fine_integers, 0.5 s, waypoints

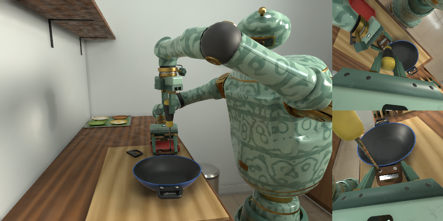R 452 -70 73, 14 81 -57, 99 -17 0, 71. L 439 -61 235, -2 -2 -100, -38 93 -1, 29. Base. Camera 621 699 384, -22 -96 -19, -97 22 -1
45217,-7009,7256,-17932,-15162,-9419,7130,43873,-6079,23536,6035,-30619,209,2872,0,0,0

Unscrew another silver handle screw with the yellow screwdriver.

45210,-6904,7179,-17974,-15169,-9385,6134,43378,-5555,23336,21534,-22606,-33,21,18,24,7
